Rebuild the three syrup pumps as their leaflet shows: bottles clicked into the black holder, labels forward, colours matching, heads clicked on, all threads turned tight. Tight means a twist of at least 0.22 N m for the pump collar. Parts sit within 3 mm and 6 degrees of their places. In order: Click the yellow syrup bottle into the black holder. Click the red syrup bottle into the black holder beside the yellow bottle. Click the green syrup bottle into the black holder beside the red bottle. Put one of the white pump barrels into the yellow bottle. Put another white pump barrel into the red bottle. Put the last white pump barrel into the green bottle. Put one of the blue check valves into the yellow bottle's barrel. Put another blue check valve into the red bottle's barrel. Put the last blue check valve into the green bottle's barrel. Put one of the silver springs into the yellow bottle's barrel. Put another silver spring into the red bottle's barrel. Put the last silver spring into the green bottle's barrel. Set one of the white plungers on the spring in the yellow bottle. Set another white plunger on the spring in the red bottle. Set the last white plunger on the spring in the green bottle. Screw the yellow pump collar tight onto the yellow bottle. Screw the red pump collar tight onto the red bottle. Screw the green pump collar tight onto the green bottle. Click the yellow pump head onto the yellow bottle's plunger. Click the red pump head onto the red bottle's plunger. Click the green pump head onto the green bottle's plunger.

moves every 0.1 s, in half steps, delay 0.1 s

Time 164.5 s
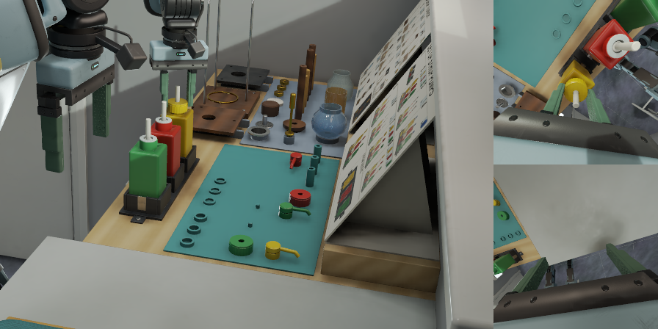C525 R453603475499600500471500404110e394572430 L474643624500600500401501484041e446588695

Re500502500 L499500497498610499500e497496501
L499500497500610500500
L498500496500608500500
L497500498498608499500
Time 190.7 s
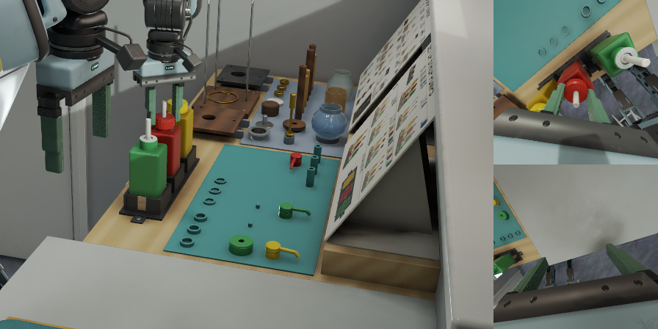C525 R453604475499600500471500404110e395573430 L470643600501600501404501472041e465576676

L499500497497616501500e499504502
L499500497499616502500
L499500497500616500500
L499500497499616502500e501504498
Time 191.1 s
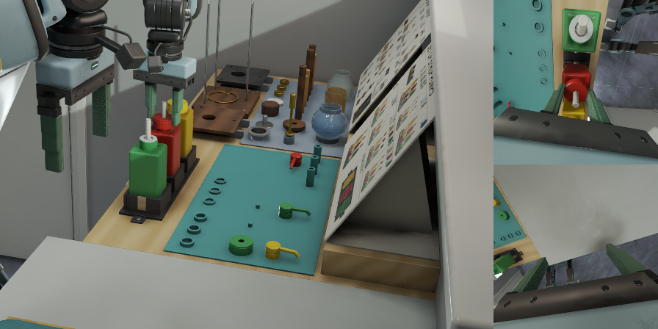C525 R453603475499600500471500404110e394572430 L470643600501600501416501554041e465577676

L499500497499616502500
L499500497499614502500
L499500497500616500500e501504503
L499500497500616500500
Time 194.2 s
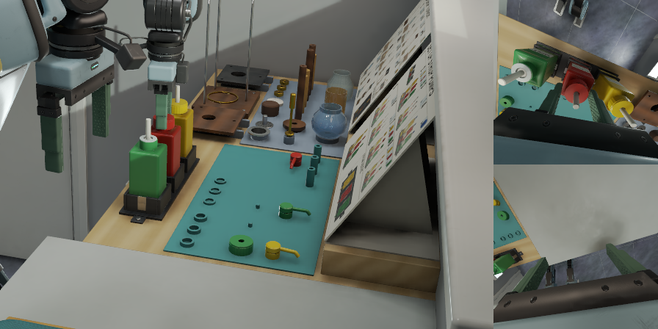C525 R453603475499600500471500404110e395573430 L470643599501600500483500599050e465579676

L500500500500386500500
L500500500500386500500
L500500500500386500500e499492497
L500500500500386500500
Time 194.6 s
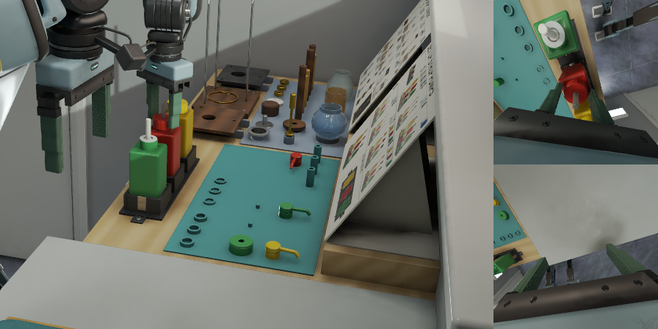C525 R453603475499600500471500404110e395572430 L470643599501600500420501560050e465579676

L500500500500386500500
L500500500500386500500e500496500
L500500500500386500500
L500500500499386502500e498494499
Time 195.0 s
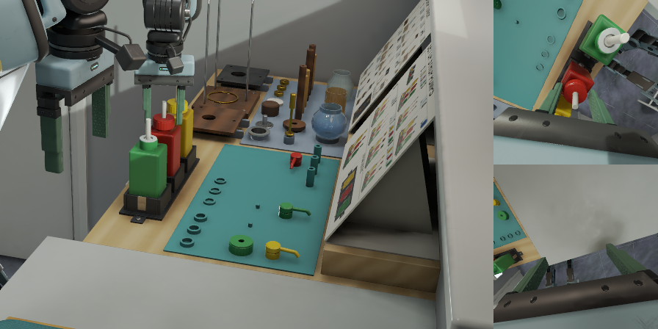C525 R453603475499600500471500404110e394572430 L470643599501600500402501480050e465577676

L500500500499386502500
L500500500500384500500e499492497
L500500500500384500500
L500500500500386500500e498490499
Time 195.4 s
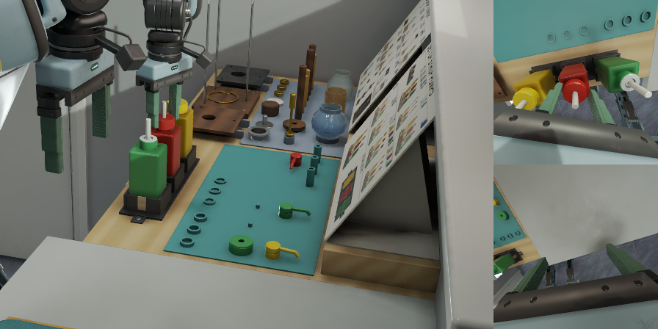C525 R453603475499600500471500404110e394572430 L470643599501600500451500413050e465576676

L500500500500400500500
L500500500500420500481
L500500500500448500500
hold
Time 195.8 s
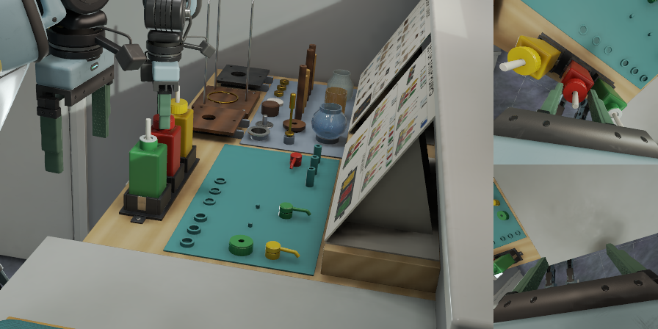C525 R453603475499600500471500404110e394572430 L470643600501600500522500403041e465575675

hold
hold
L501500498499516502500
L501500498499542502500
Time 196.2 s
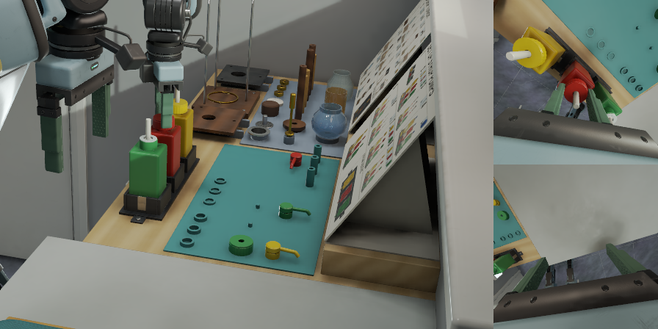C525 R453603475499600500471500404110e395572430 L470643600501600500532500405040e465575675

L501500498498574499500e499500497
L501500498498600499500
L501500498500614500500
L499500497500618500500e502504501
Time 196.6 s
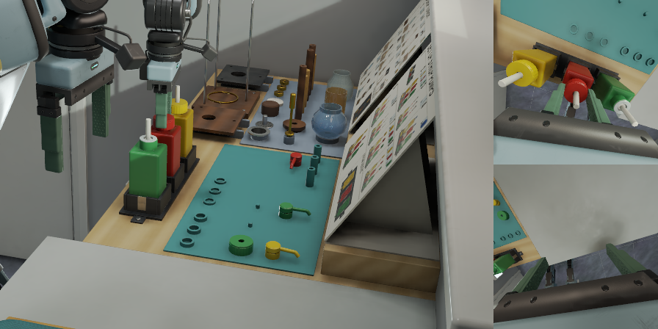C525 R453603475499600500471500404110e394572430 L470643600501600500482500402040e465575676

L499500497500618500500
L499500497500618500500
L499500497499618502500e501504498
L499500497499620502500
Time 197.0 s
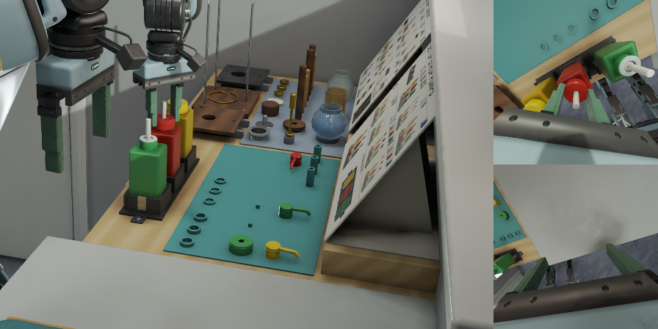C525 R453603475499600500471500404110e394572430 L470643600501600500409501459040e465577676

L499500497500618500500e501500498
L499500497500618500500
L499500497499618502500
L499500497499618502500e501504498
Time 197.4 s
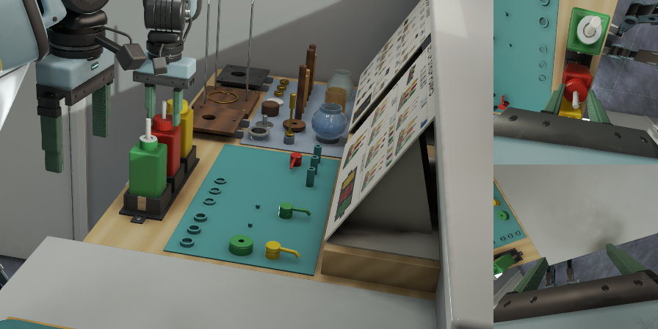C525 R453603475499600500471500404110e394572430 L470643600501600500406501534040e465578676

L499500497500620500500
L499500497500620500500
L499500497500618500500e501502498
L499500497500618500500
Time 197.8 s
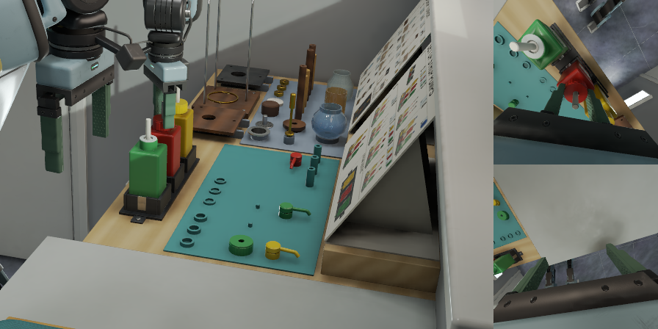C525 R453603475499600500471500404110e394573430 L470643600501600500476500597040e465579676

L499500497500618500500
L499500497500618500500e502504497
L499500497500606500500
L499500497500584500500
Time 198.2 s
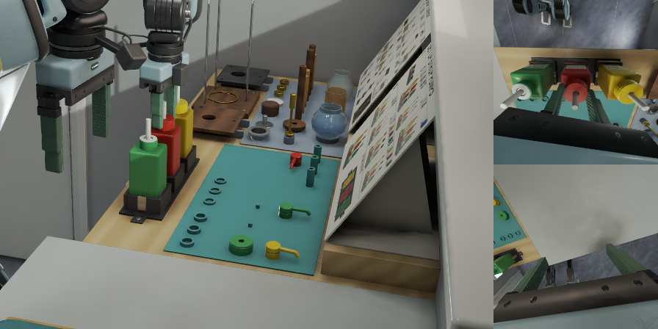C525 R453603475499600500471500404110e395573430 L470643600501600500558500581040e465580676

L499500497500554500500
L499500497500524500500
hold
hold
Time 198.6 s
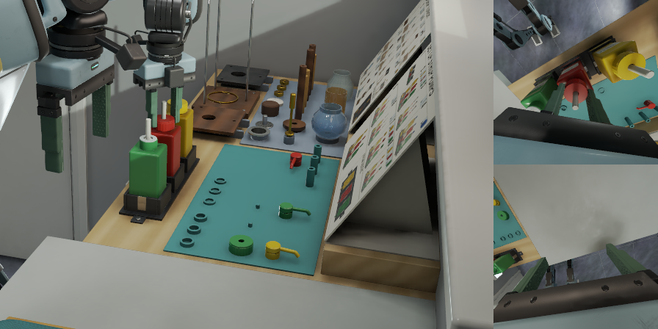C525 R453603475499600500471500404110e395573430 L470643600501600500581499559040e465581676

L499500497500514500500e500492500
L499500497500524500500
L499500497500518500500
hold
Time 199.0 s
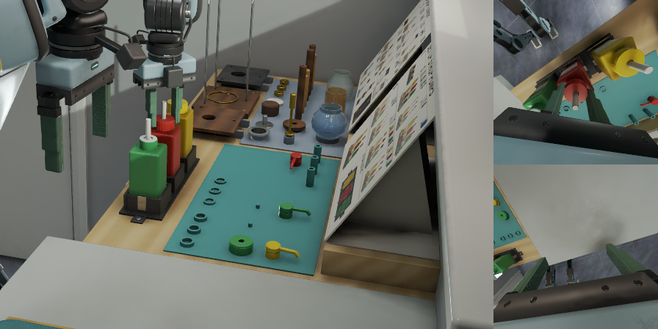C525 R453603475499600500471500404110e394572430 L470643600501600500586499551040e465580676

hold
L499500497500508500500
L499500497500512500500
L499500497500510500500
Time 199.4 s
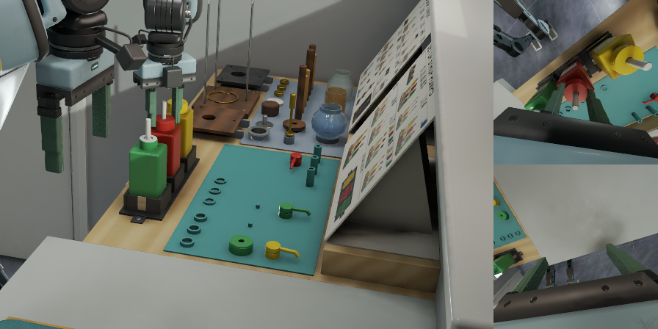C525 R453603475499600500471500404110e394572430 L470643600501600500588499548040e465580676

hold
hold
L500500500500500500500
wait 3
L501500498500500500510
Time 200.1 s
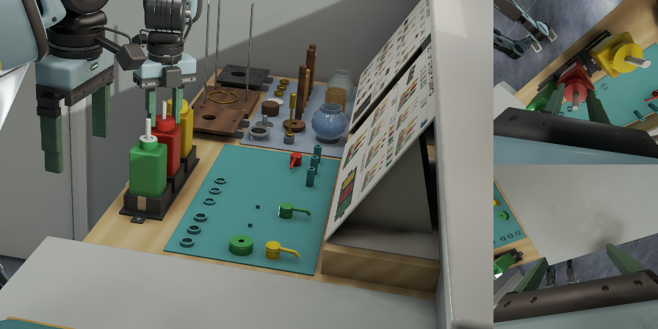C525 R453603475499600500471500404110e394572430 L470643600501600500588499547040e465580676

hold
L500500500
hold
L500494500
L498480499500504500500
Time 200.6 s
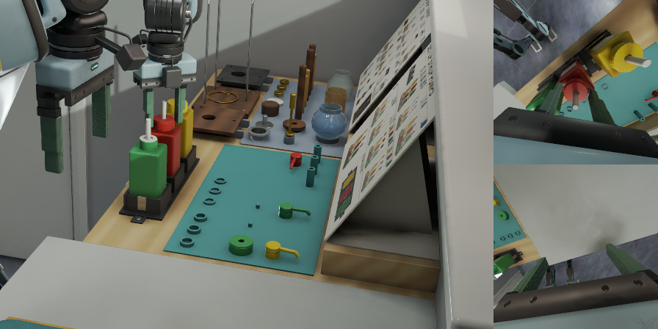C525 R453603475499600500471500404110e394572430 L470643600501600500588499547050e465580676

L498458499
L500430500500500500500
L505414496500492500500
L509420489500480500500e496456486
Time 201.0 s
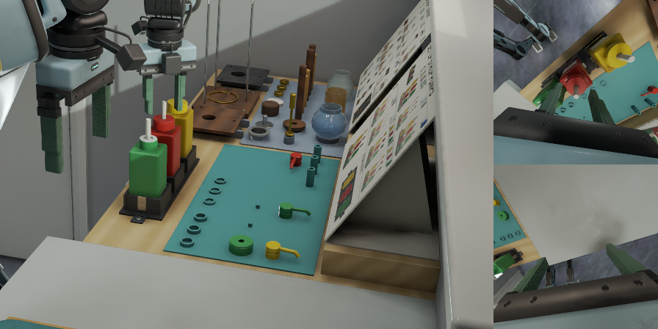C525 R453603475499600500471500404110e394572430 L470634599501600500589499545050e464577677

L516446477500462500506
L525482464502438501500
L530514455501420503500
L533532450500412500500e529488450
